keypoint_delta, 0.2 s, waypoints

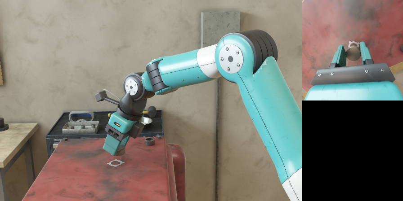R -108 386 977, -40 90 18, 42 0 91, 39. Camera 441, -1 26 97, 100 3 0

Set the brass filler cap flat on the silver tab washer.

R495516501503500511495499493
